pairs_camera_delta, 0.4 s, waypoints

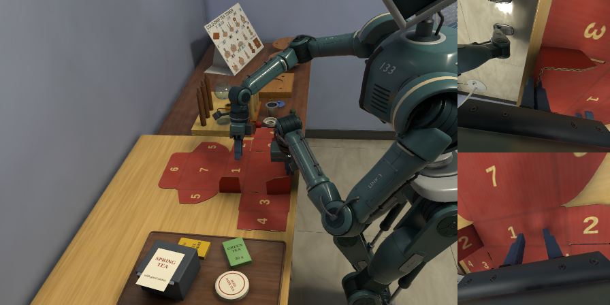R 35 6 1467, -1 94 33, 18 -32 93, 36. L 196 58 1322, 14 63 77, -98 -2 19, 3. Base. Camera 878, -10 -81 -57

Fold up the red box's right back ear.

R: position x=-10 y=-34 z=+11 rotation rx=+5.1 ry=+4.9 rz=-12.0 grip=-12 | L: position x=+0 y=+10 z=+6 rotation rx=-0.4 ry=+0.3 rz=+0.3 grip=+1 | base forward=+0 left=+0 turn_left=+0.0
